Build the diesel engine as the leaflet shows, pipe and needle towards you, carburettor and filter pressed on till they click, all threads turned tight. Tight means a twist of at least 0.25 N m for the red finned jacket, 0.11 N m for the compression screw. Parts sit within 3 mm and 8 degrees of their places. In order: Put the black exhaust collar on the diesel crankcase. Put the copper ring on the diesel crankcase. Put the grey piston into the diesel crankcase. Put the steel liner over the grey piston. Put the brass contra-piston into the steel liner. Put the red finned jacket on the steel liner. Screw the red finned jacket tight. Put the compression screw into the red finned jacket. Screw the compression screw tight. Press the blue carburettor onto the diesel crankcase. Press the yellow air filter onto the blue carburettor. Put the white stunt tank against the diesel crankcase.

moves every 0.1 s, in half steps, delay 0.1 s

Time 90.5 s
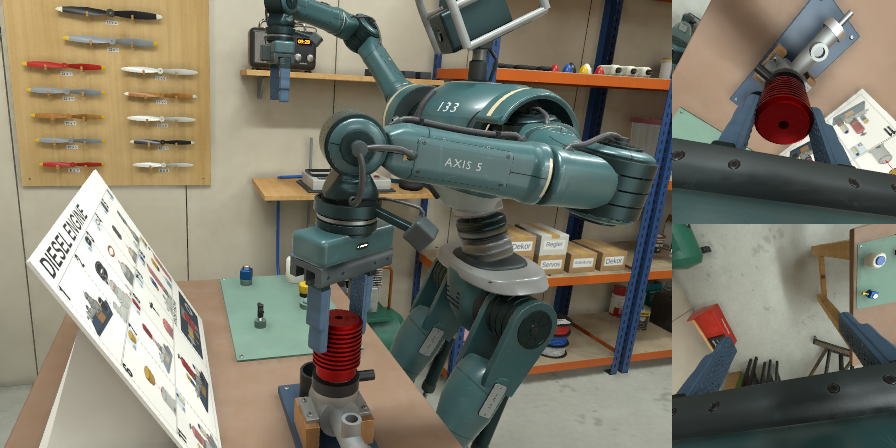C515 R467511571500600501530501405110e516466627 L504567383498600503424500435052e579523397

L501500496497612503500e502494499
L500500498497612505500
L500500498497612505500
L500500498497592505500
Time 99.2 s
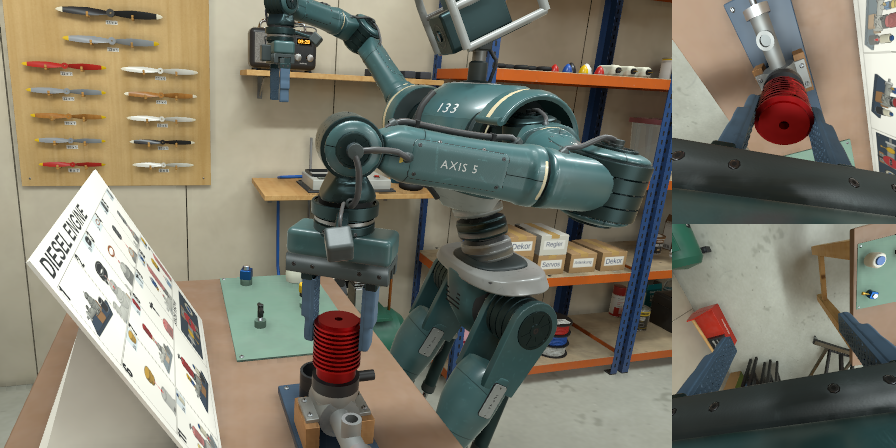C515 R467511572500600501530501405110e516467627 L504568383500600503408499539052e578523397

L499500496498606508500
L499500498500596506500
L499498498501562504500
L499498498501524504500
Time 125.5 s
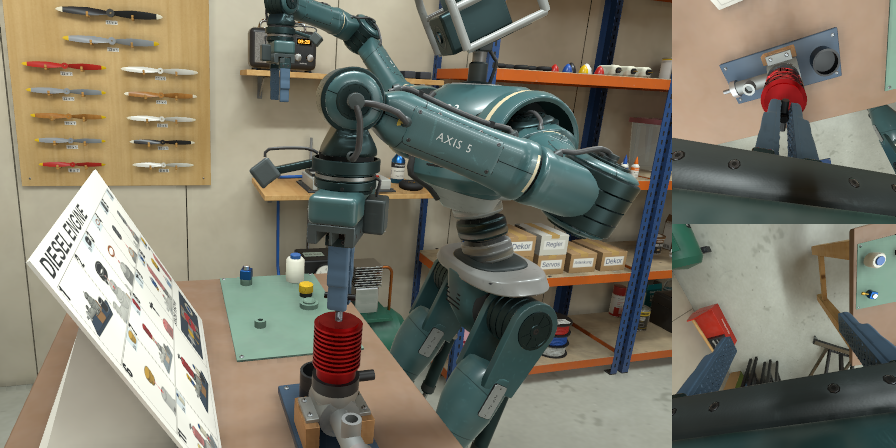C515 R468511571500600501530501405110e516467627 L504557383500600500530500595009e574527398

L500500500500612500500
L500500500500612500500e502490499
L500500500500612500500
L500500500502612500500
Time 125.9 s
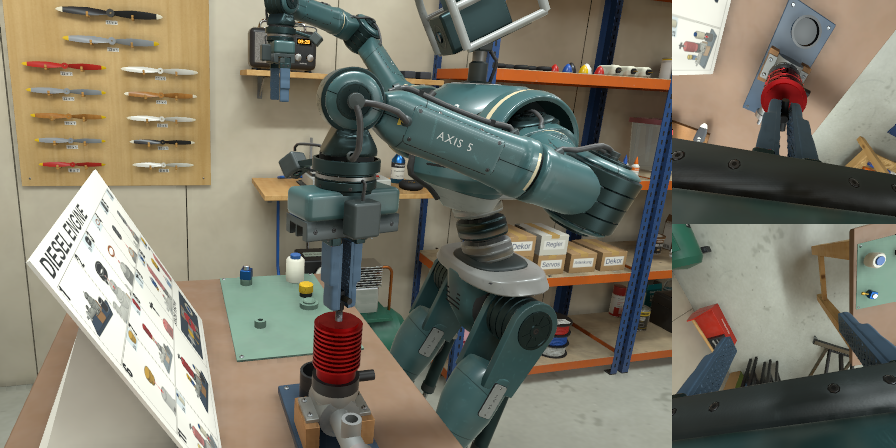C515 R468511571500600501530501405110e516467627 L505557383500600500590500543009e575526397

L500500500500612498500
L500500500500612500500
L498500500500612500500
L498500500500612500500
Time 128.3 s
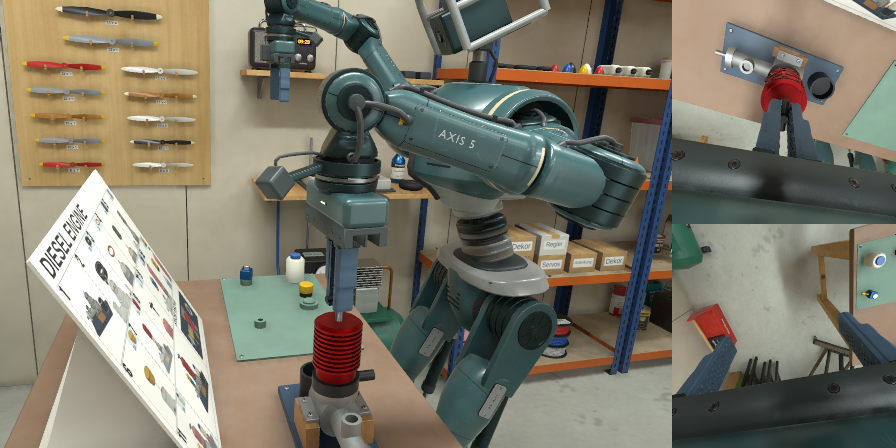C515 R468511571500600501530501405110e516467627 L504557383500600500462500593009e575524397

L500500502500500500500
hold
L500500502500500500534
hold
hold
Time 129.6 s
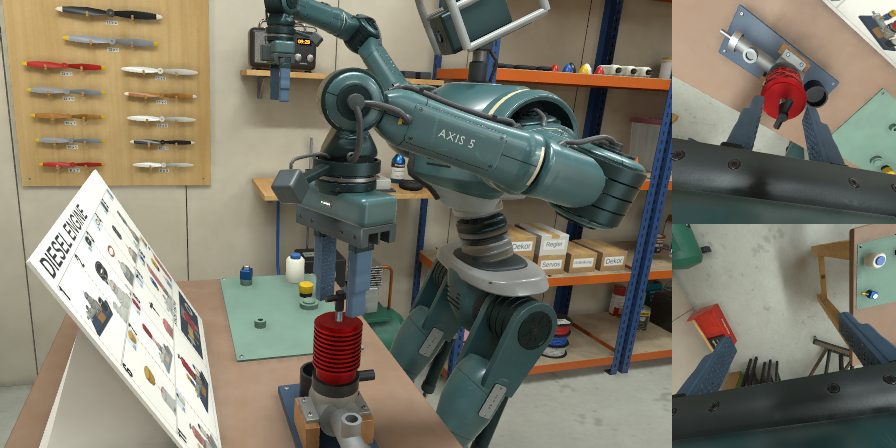C515 R468511571500600501530501405110e516467627 L504557383500600500430500571043e575524397

L500500500500390500500
L500500500500390500500
L500500500500390500500
L500500500498390500500e502494499
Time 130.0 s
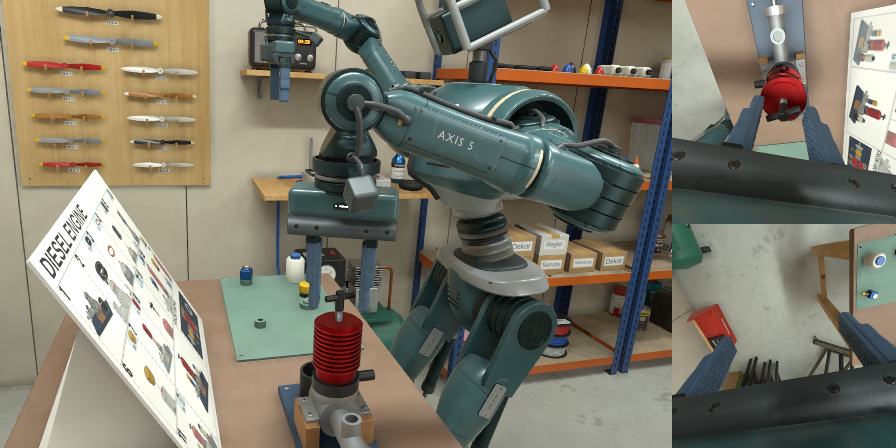C515 R468511571500600501530501405110e516467627 L504557383500600500400500497043e575525397

L500500500498390500500
L500500500500388500500
L500500500500388500500
L500500500500390500500
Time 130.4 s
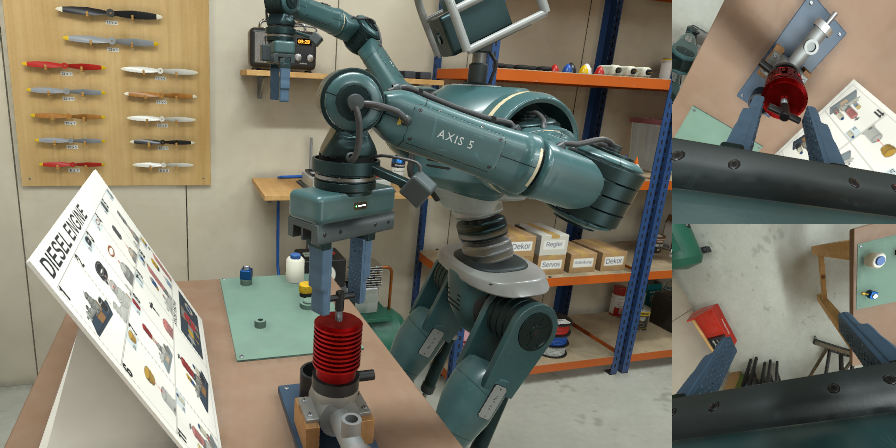C515 R468511571500600501530501405110e516467627 L504557383500600500435500424043e575524397

L500500500500390500500
L500500500500390500500
L500500500500390500500
L500500500500390500500
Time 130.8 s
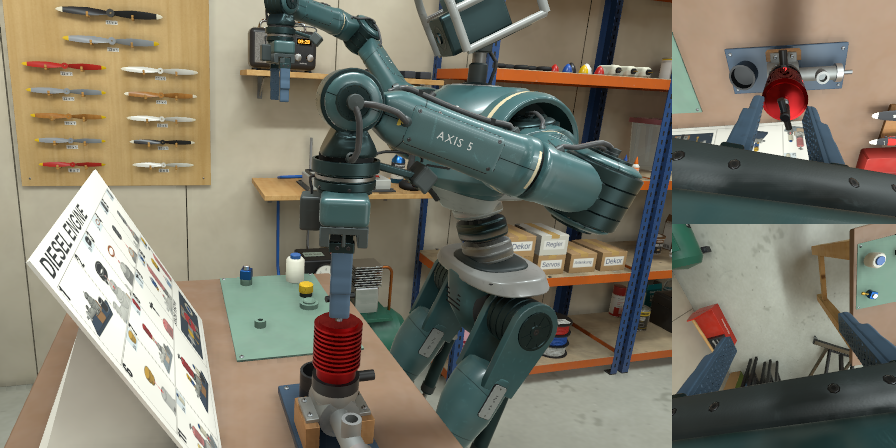C515 R468511571500600501530501405110e516467627 L504557383500600500511500401043e575525397

L500500500498388500500e502498500
L500500500498388500500
L500500500500390500500
L500502500500390500500
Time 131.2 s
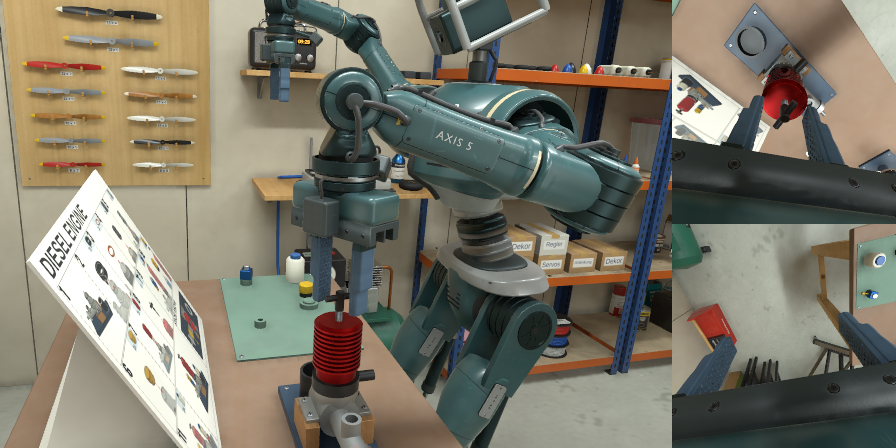C515 R468511571500600501530501405110e516467627 L505557383500600500581500442043e575525397

L500500500500390500500
L500500500500390502500
L500500500498390501500e502494499
L500500500498390500500
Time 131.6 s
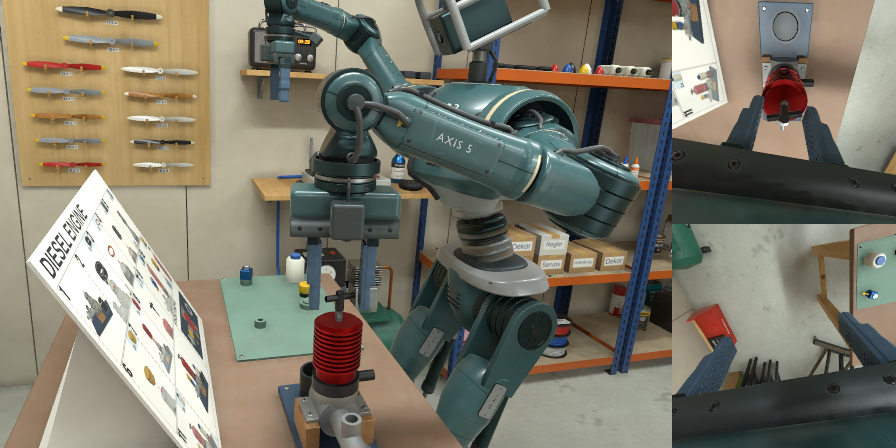C515 R468511571500600501530501405110e516467627 L504558383500600500598500520043e574526398

L500498500500390500500
L500500500500390500500
L500500500500388500500
L500500500500392500500
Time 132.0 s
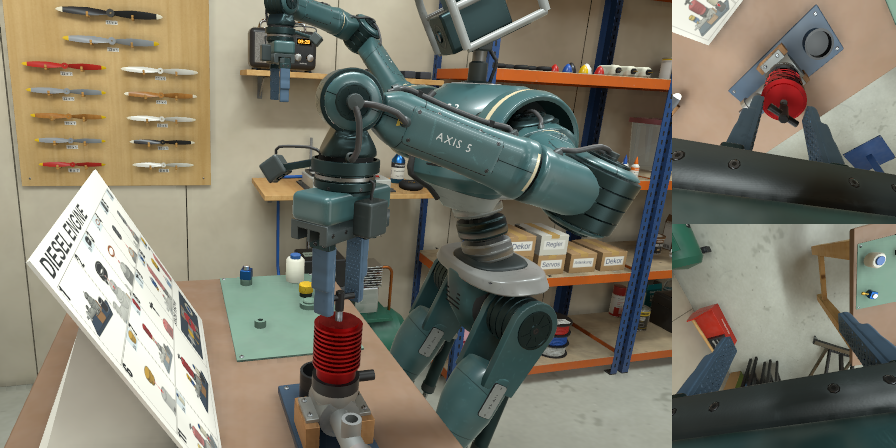C515 R468511571500600501530501405110e516467627 L504557383500600500552500585043e574526398

L500502500500426500500
L500500500500470500500
hold
hold
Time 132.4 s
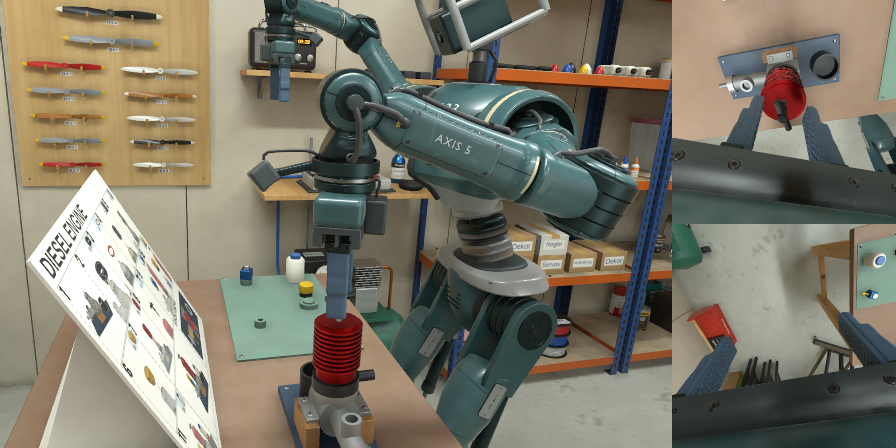C515 R468511571500600501530501405110e516467627 L504557383500600501511499599043e574527398

L500500500500500500466
hold
hold
hold
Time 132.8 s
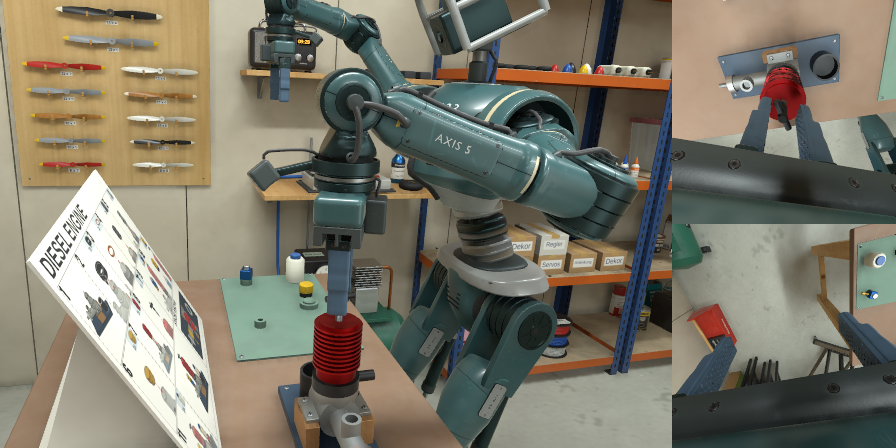C515 R468511571500600501530501405110e516467627 L504557383500600500511499599023e574527398

hold
L500500502500502500497
hold
L500500502500500500500
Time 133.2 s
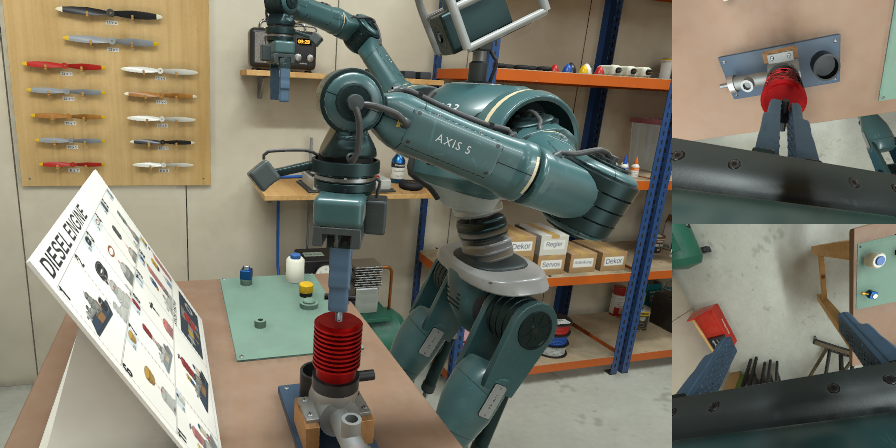C515 R468511571500600501530501405110e516467627 L504558383500600500511500599009e574527398

L500500502500502500500
L500500502500538500500
L500500502500582500500
L500500502500606500500
L500500500500612500500e502492499
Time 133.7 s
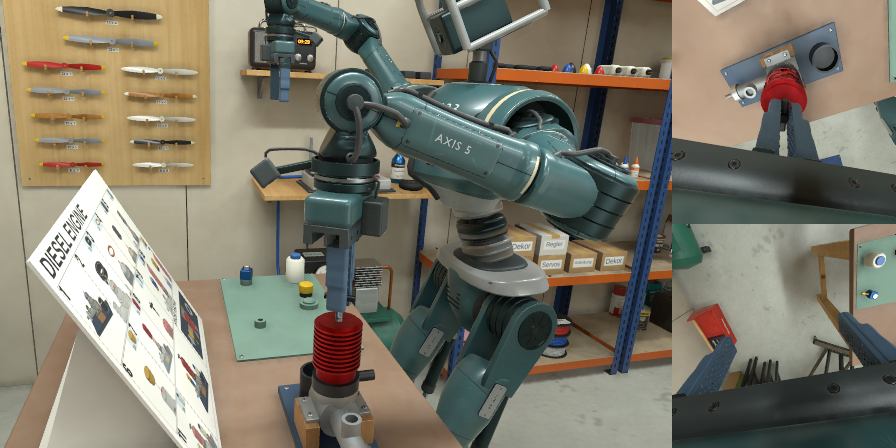C515 R468511571500600501530501405110e516467627 L504558383500600500539500592009e574527398

L500500500502612500500
L500500500502612500500
L500500500500612500500
L500500500500612500500
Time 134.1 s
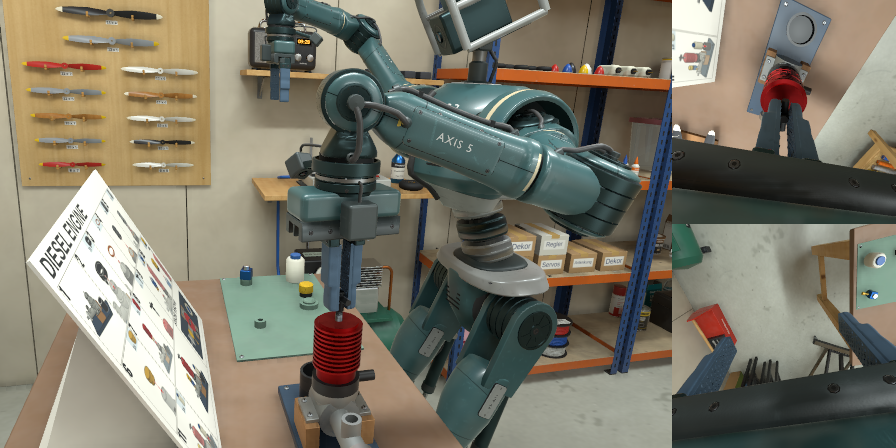C515 R468511572500600501530501405110e516467627 L505558383500600500594500533009e575526397

L500500500502612500500
L498500500502612500500e498496500
L498500500500612500500
L498500500500612500500
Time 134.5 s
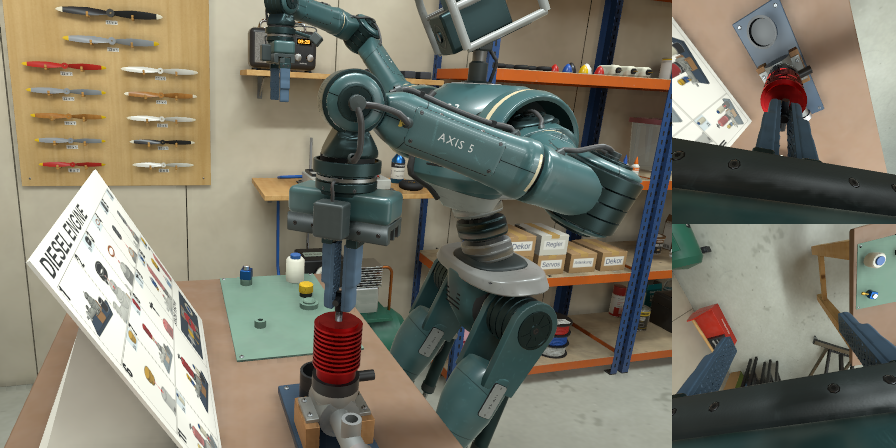C515 R468511571500600501530501405110e516467627 L505558383500600500588500452009e575526397

L498500500500612500500
L498500501500612500500e498496500
L498500501500612500500
L498500501500612500500
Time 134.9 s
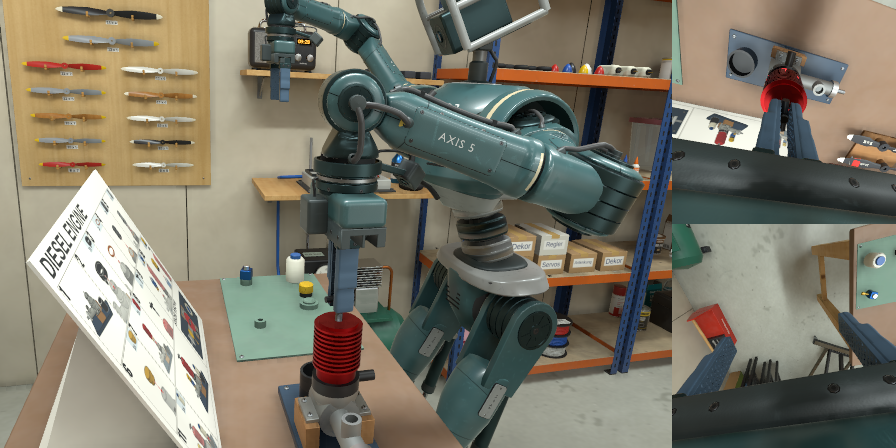C515 R468511571500600501530501405110e516467627 L505558383500600500523500403009e575525397

L498500501500612500500
L498500501500612500500
L498500501500612498500e498494500
L498500501500612498500
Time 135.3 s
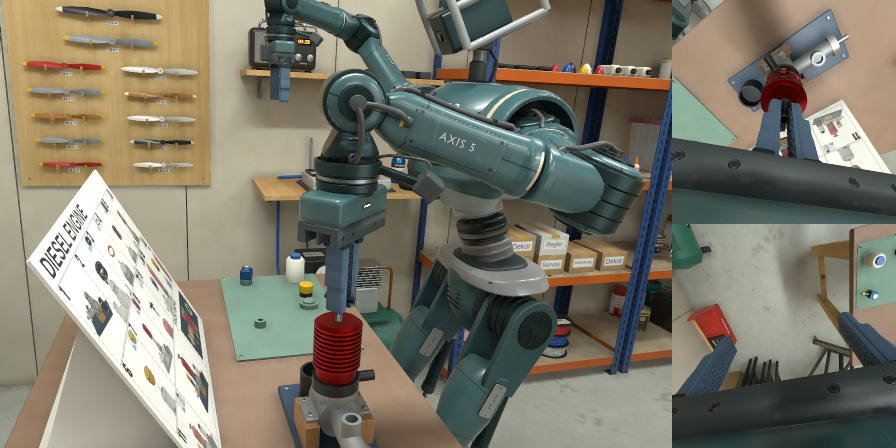C515 R468511571500600501530501405110e516467627 L505558383500600500444500417009e575525397

L497500503502612500500
L499500504502612500500
L499500504500612500500
L499500504500612500500
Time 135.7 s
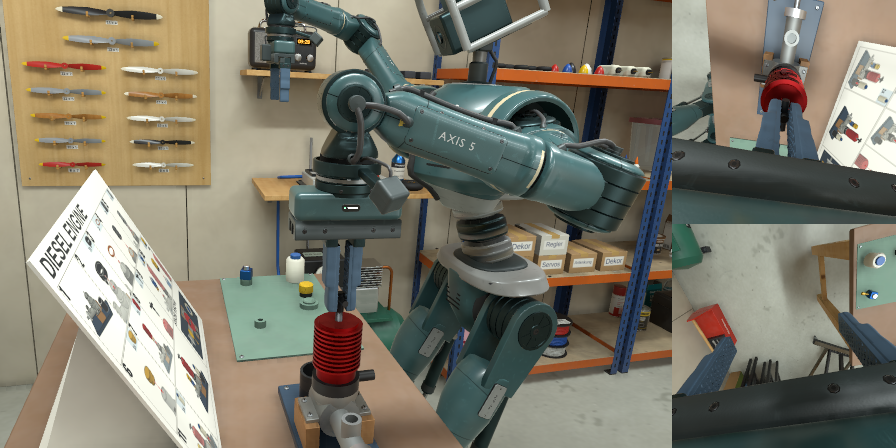C515 R468511571500600501530501405110e516467627 L505558383500600500401500486009e575525397

L499500504502612499500e500494500
L499500504502612499500
L500500502502608500500
L500500502502600500500
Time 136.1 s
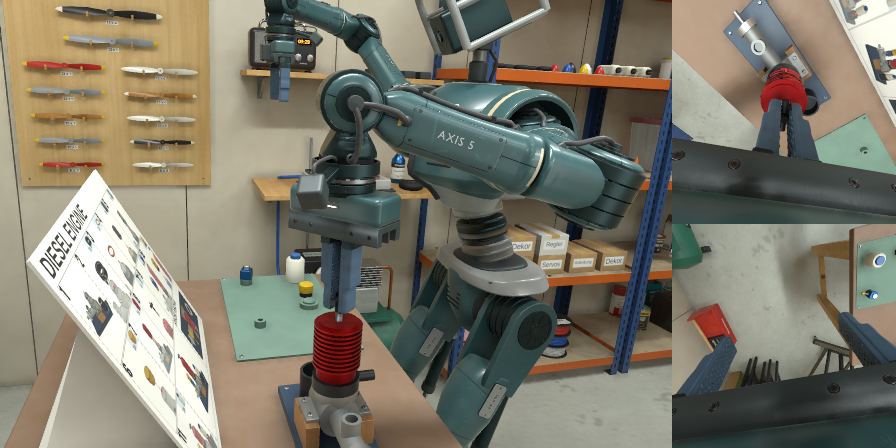C515 R468511571500600501530501405110e516467627 L504558383500600500423500564009e575524397

L500500502500566500500
L500500502500526500500
hold
hold
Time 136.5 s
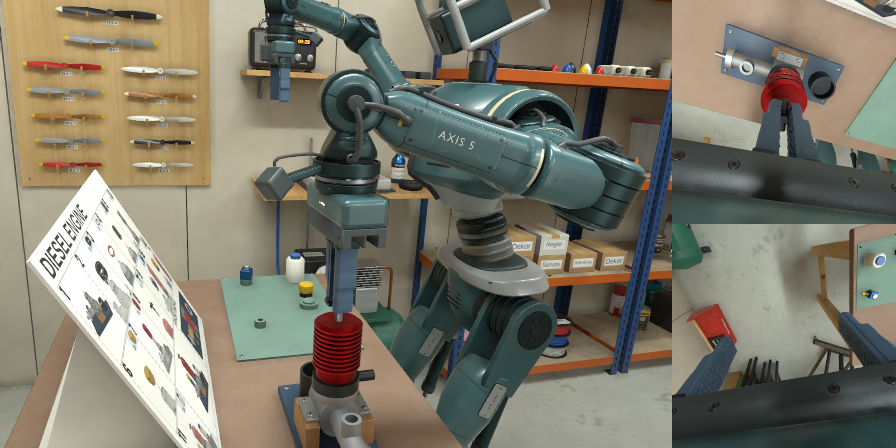C515 R468511571500600501530501405110e516467627 L504558383500600500463500593009e575524397

L501500502500500500534
hold
hold
hold
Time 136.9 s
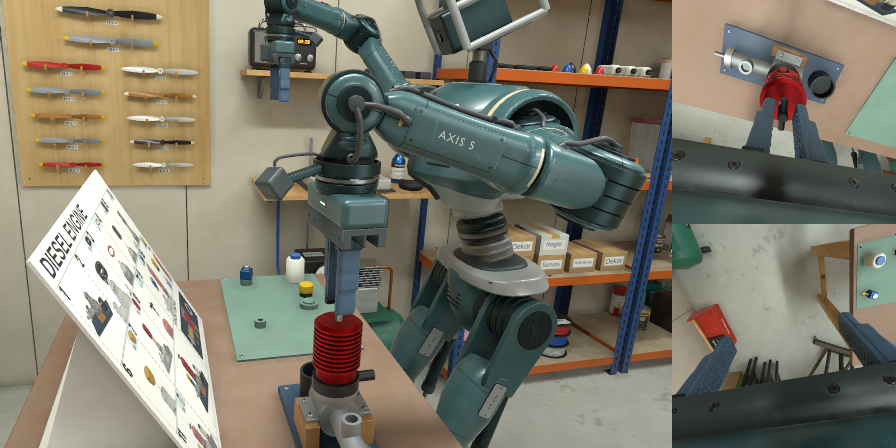C515 R468511572500600501530501405110e516467627 L505558383500600500463500593025e575524397

hold
hold
L500500500500482500500
L500500500500440500500
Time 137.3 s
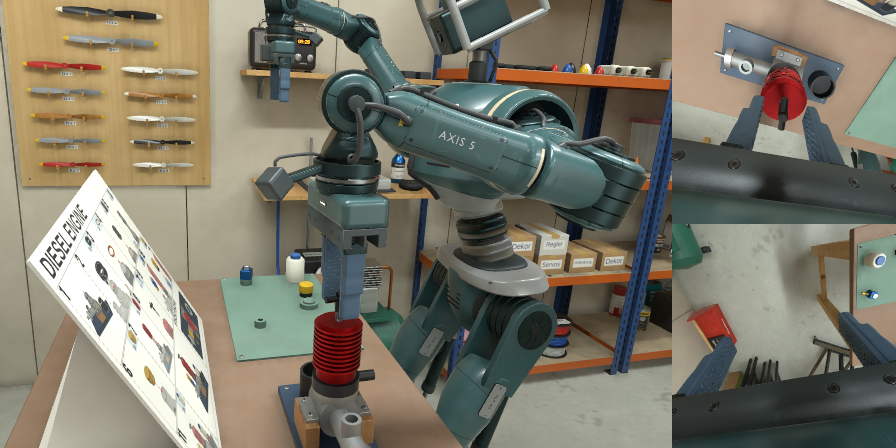C515 R468511571500600501530501405110e516467627 L505558383500600500462500592043e576524397

L498500500500406500500
L500502500500392500500e496498499
L500502500500390500500
L500500500500390500500
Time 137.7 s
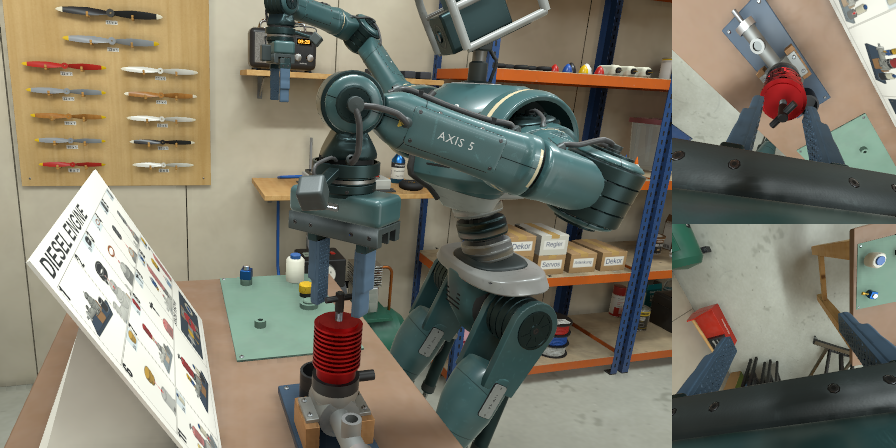C515 R467511571500600501530501405110e516467627 L505558383500600500412500547043e575524397

L500498500500388500500
L500500500500388500500
L500500500500390500500e498498500
L500500500498390500500
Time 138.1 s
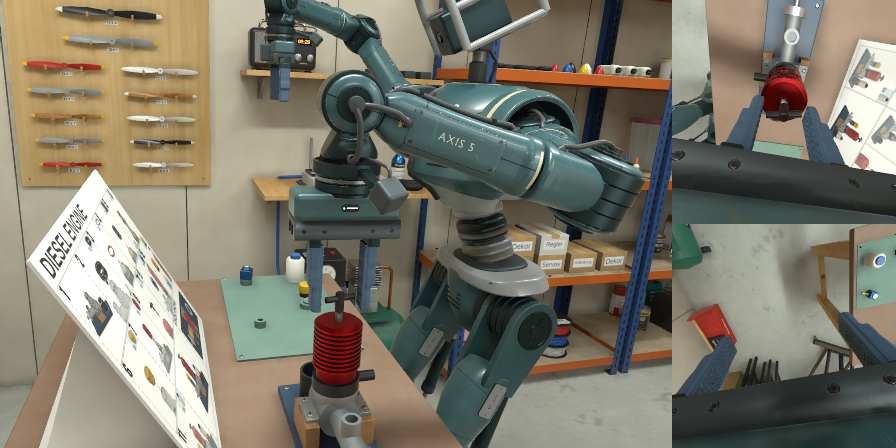C515 R468511571500600501530501405110e516467627 L504558383500600500406500466043e575525397

L500500500498390500500
L500500500500390500500
L500500500500390500500
L500500500500388500500e498498500
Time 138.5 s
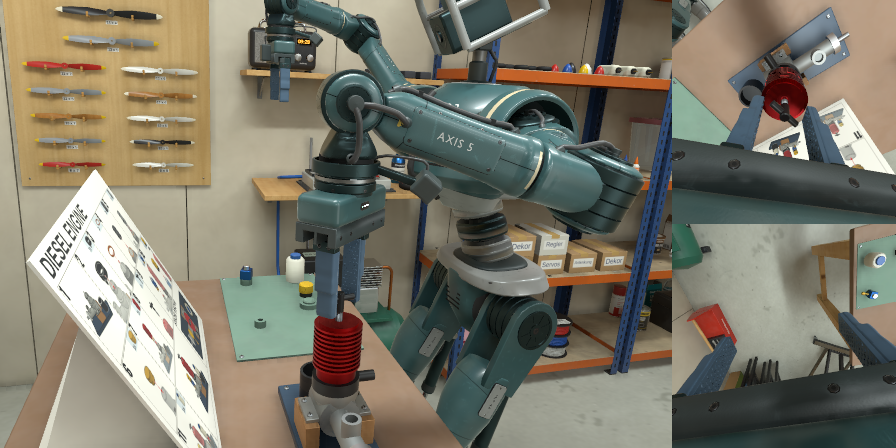C515 R467511571500600501530501405110e516467627 L504558383500600500461500408043e575525397

L500500500500388500500
L500500500500390500500
L500500500500390500500
L500500500500390500500
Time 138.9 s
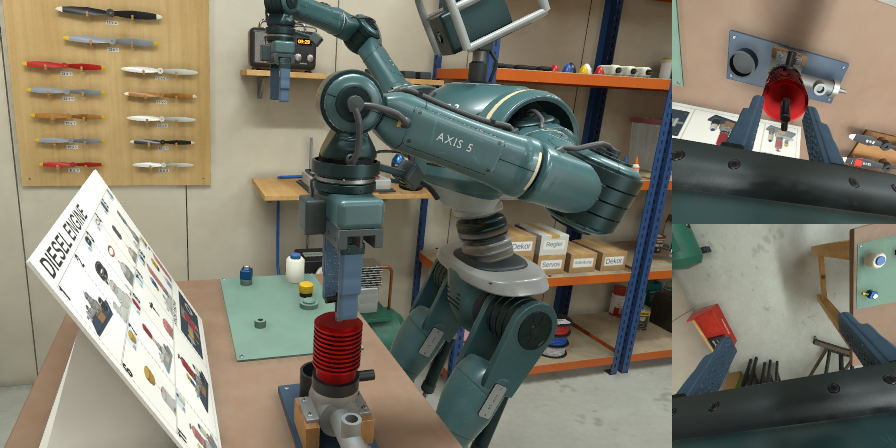C515 R468511571500600501530501405110e516467627 L504558383500600500541500409043e575525397

L500500500500390500500e500500500
L500500500498390500500
L500500500498388500500
L500500500500390502500
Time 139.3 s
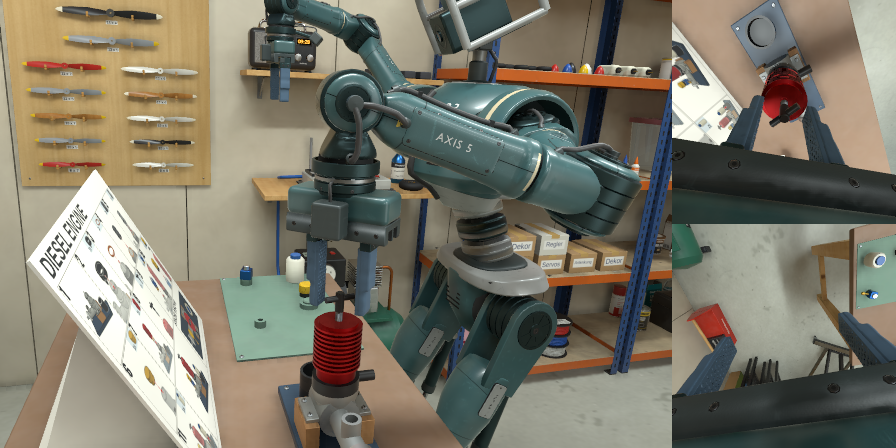C515 R468511571500600501530501405110e516467627 L505558383501600500595499469043e574526397

L500500500500390502500e504498499
L500500500500390500500
L500500500500390500500
L500500500500388500500
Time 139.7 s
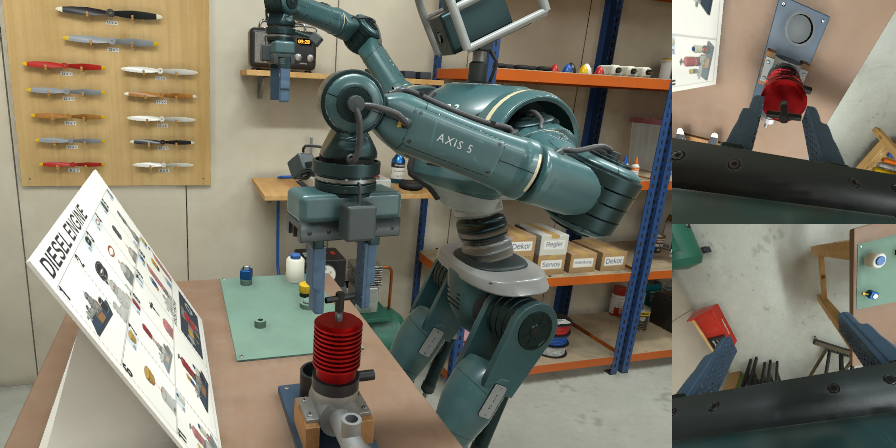C515 R468511571500600501530501405110e516467627 L504558383500600500587500548043e575526397

L500500500500388500500
L500500500498390500500
L500500500498408500500e500498500
L500500500500448500500
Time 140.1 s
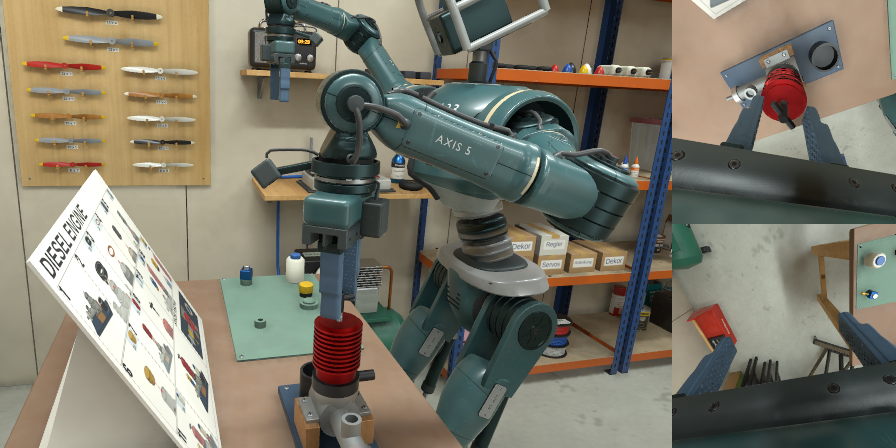C515 R468511571500600501530501405110e516467627 L504558383500600500525500597043e574527398

hold
hold
L500500500500502500465
hold
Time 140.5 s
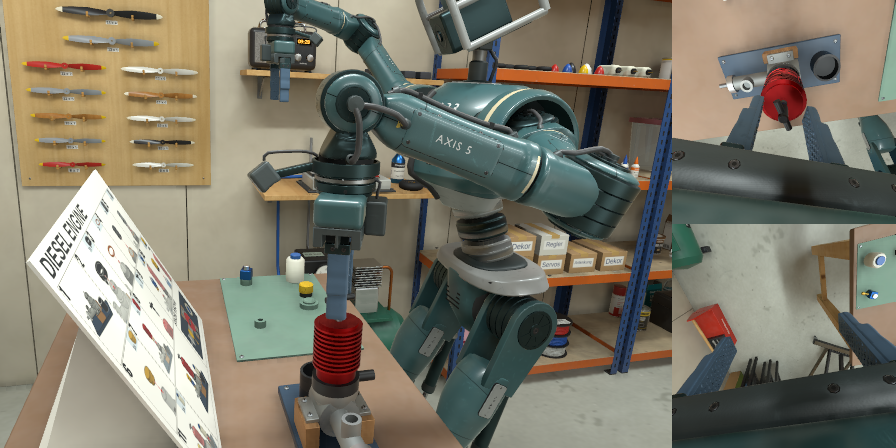C515 R467511571500600501530501405110e516467627 L504558383500600500511500599043e574527398

hold
hold
hold
hold
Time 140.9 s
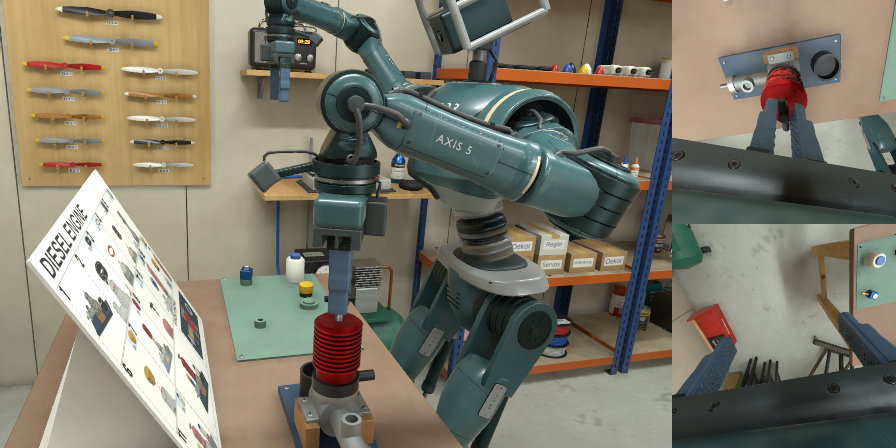C515 R467511571500600501530501405110e516467627 L505558383500600500511500599011e574527398

L500500502500502500500
L500500502500536500500
L500500502500582500500
L500500502500606500500
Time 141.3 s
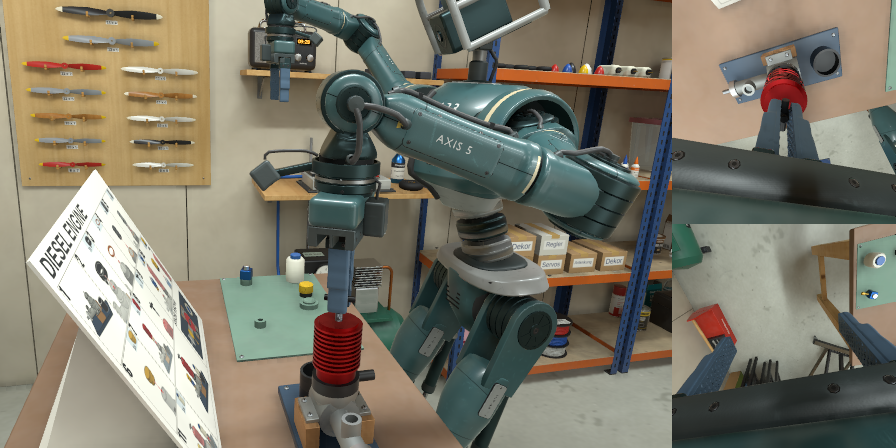C515 R468511571500600501530501405110e516467627 L505558383500600500529500596009e574527398

L500500502500612500500
L500500502502614500500
L500500502502614500500e502492499
L500500502500612500500
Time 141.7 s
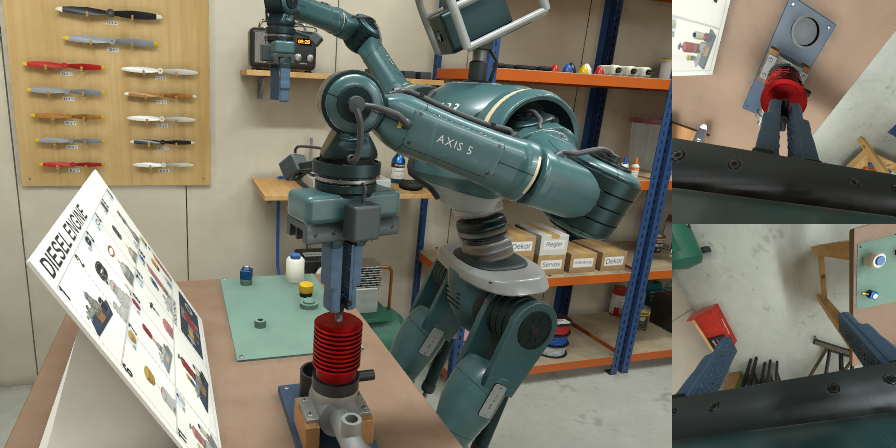C515 R468511571500600501530501405110e516467627 L505558383500600500591500542009e575527398

L500500502500610500500
L500500502500612498500
L500500502500612498500
L500500502502612500500
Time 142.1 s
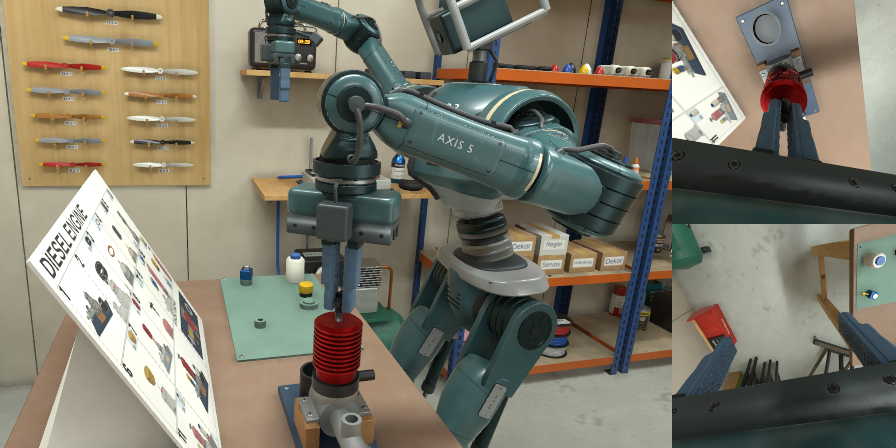C515 R468511571500600501530501405110e516467627 L505558383500600499592500461009e575526397

L500500502502612500500
L500500502500612498500e498496500
L498500501500612498500
L498500501502612500500
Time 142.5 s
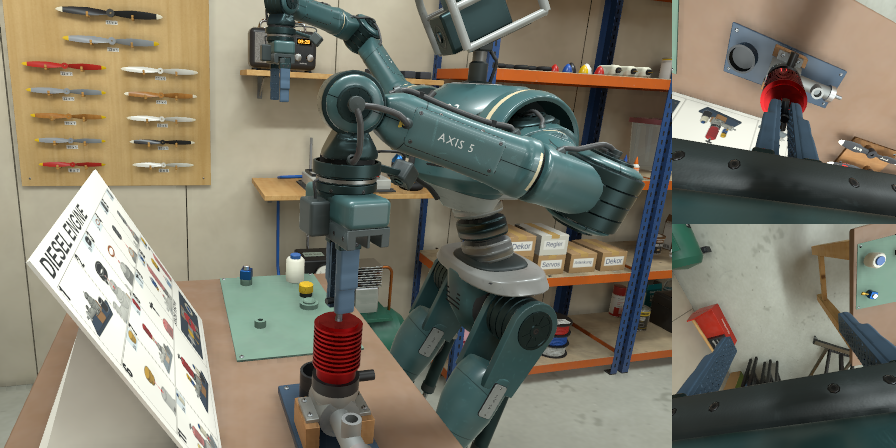C515 R468511571500600501530501405110e516467627 L505558383500600499533499406009e575526397

L498500501502612500500
L500500502500612500500
L500500502500612500500e502490499
L500500502500612500500
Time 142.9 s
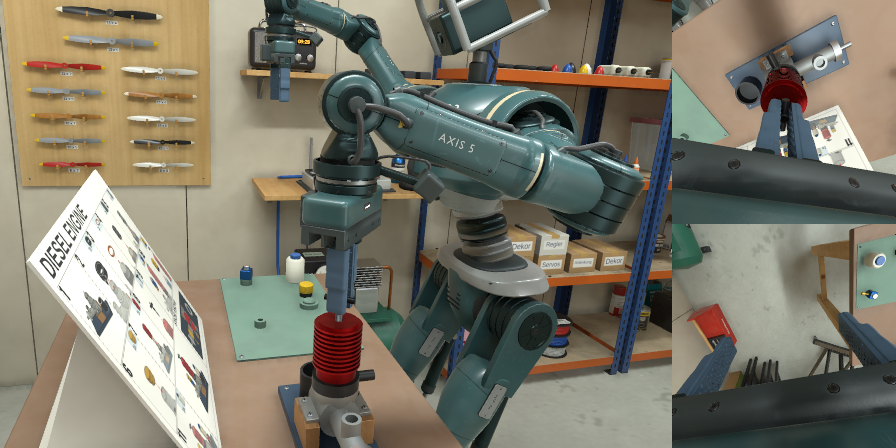C515 R468511571500600501530501405110e516467627 L505558383500600500453500412009e575526397

L500500502500612500500
L500500502502612499500
L500500502502612499500
L500500502500612500500
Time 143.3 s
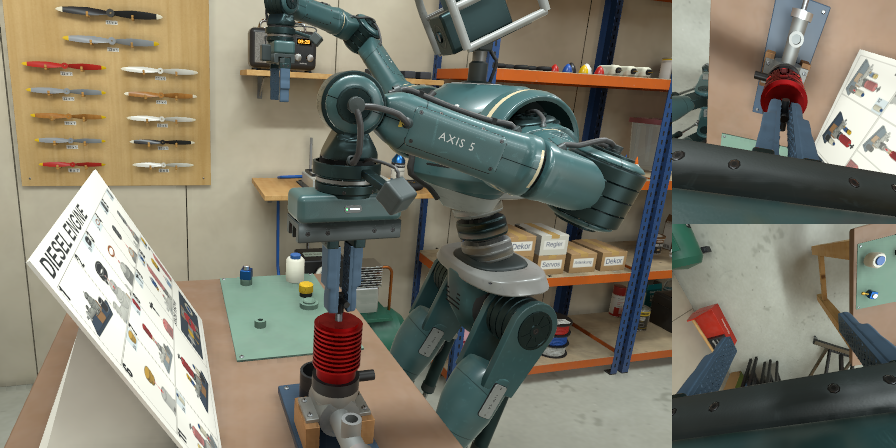C515 R468511571500600501530501405110e516467627 L505558383500600500403500476009e575524397

L500500502500612500500
L500500502502610500500
L500500502502610500500
L500500502500608500500e502492499
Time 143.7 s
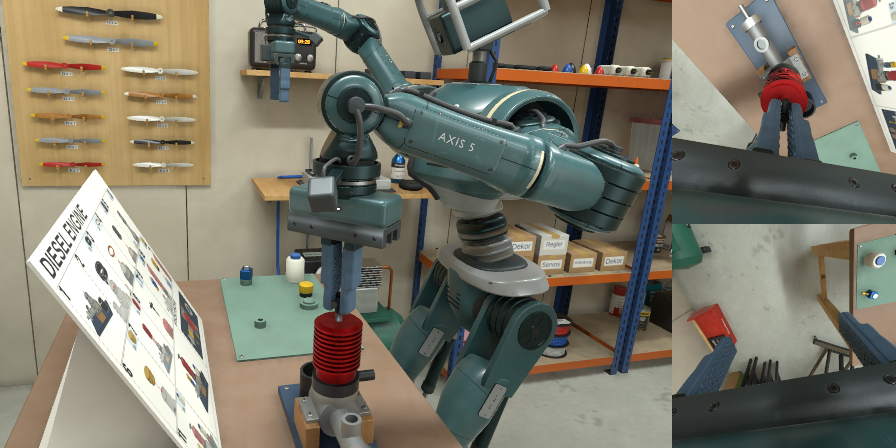C515 R468511571500600501530501405110e516467627 L505558383500600500417500555009e575525397

L500500502500600500500
L500500502500566498500
L500500502500528498500
hold
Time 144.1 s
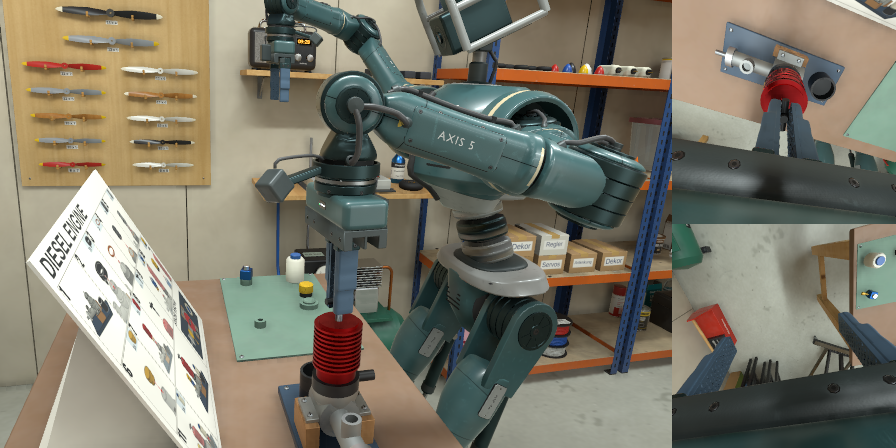C515 R468511571500600501530501405110e516467627 L504558383500600500462501593009e575524397

hold
L500500502502498500534
hold
hold
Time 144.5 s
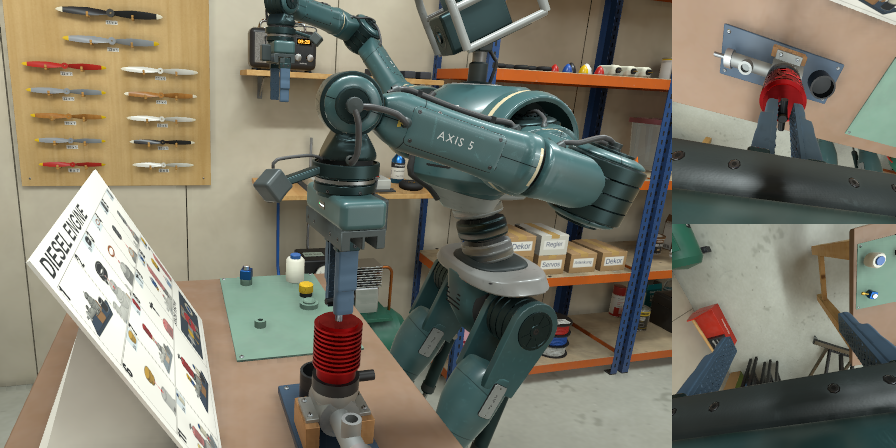C515 R468511571500600501530501405110e516467627 L504558383500600500464500593019e575524397

hold
hold
hold
L500500500500498500500
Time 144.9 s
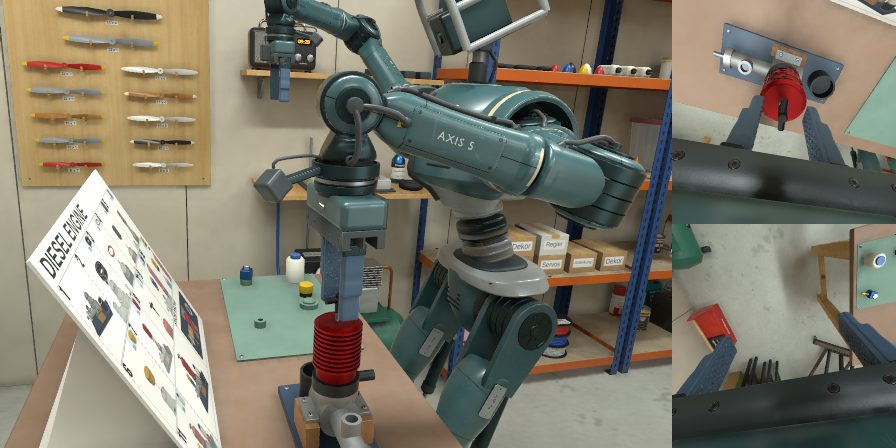C515 R468511571500600501530501405110e516467627 L504558383500600500463500593043e575524397

L500500500498464500500
L500500500498422500500
L500500500500398500500
L500500500500394500500
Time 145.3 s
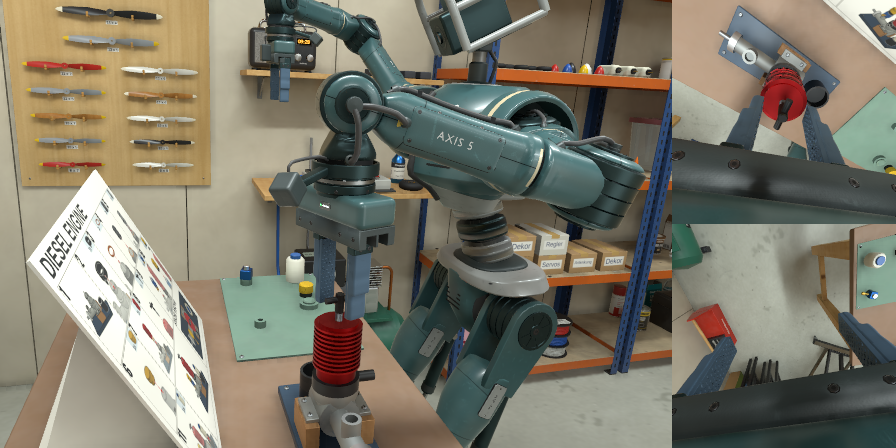C515 R468511571500600501530501405110e516467627 L504558383500600500431500573043e575524397

L500502500500392500500
L500500500500392500500
L500500500498394500500e500496500
L500500500498394500500
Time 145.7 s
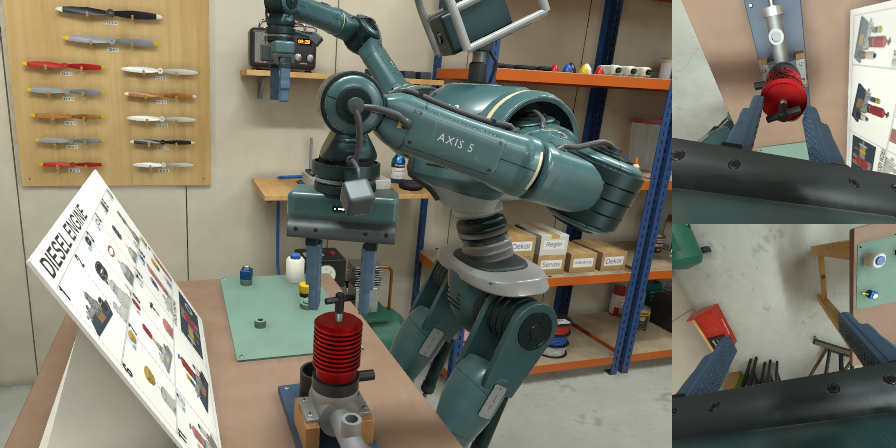C515 R468511571500600501530501405110e516467627 L504558383500600500400500501043e575525397

L500500500500392500500
L500502500500392500500
L500500500500392500500
L500500500498392500500
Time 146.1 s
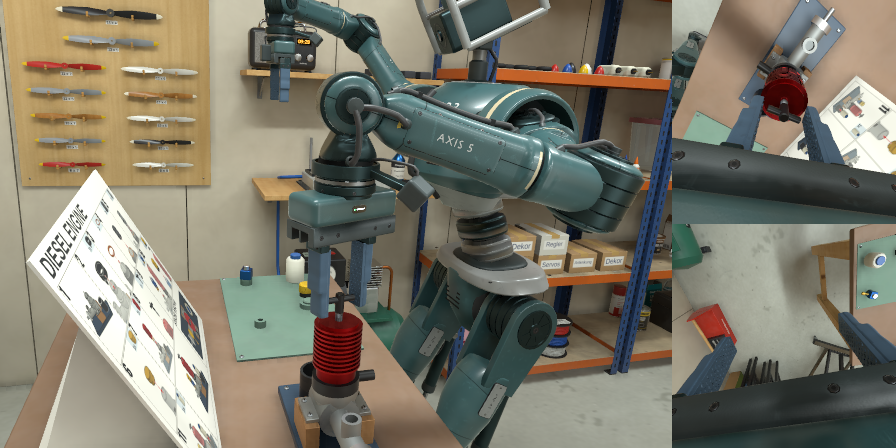C515 R467511571500600501530501405110e516466627 L504558383500600500430500429043e575525397

L500500500498394500500
L500500500500394500500e504494499
L500500500500392500500
L500498500500394500500
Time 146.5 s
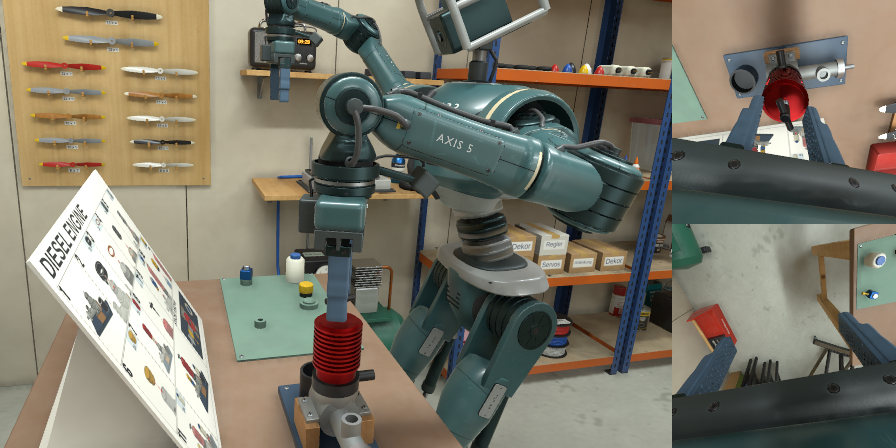C515 R467511571500600501530501405110e516467627 L504558383500600500503500400043e575525397

L500500500500430500500
L500500500500472500500
hold
hold
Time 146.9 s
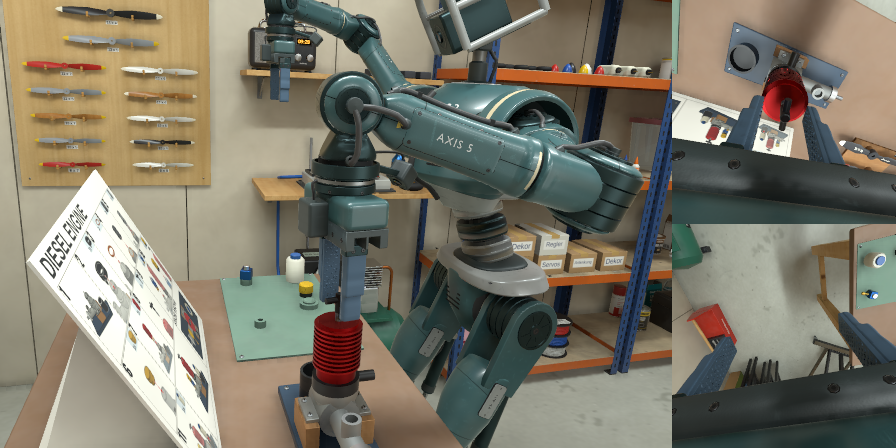C515 R468511571500600501530501405110e516467627 L504558383500600500543500410043e575525397

L500500500500500500465
hold
hold
hold
hold
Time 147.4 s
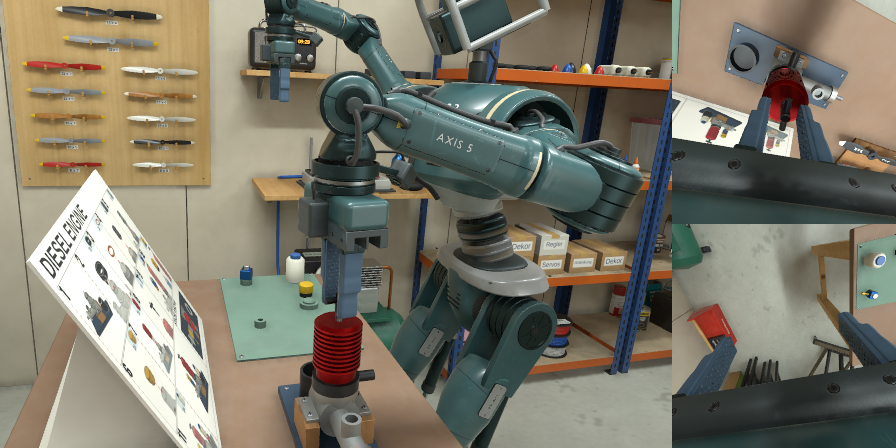C515 R468511571500600501530501405110e516467627 L504558383500600500544500410024e575525397

hold
L500500502500504500500
L500500502500538500500
L500500502500582500500
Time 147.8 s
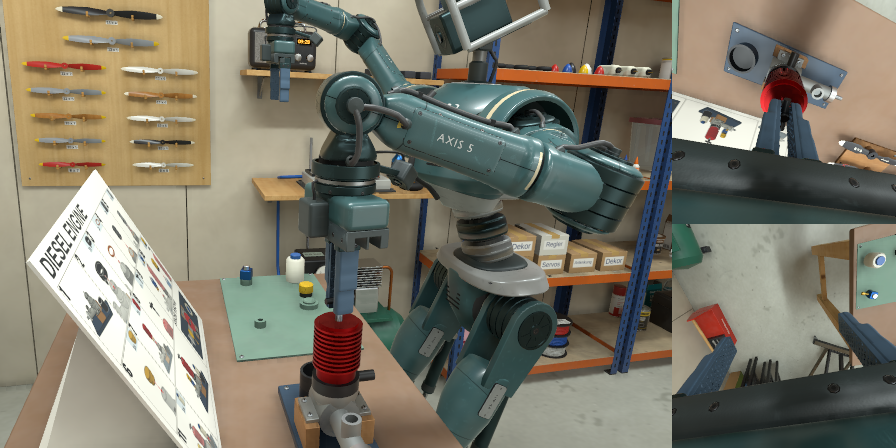C515 R468511571500600501530501405110e516467627 L505558383500600500543500410009e575525397

L500500502500606500500
L500500502502610500500
L500500502502596500500
L500500502500576500500
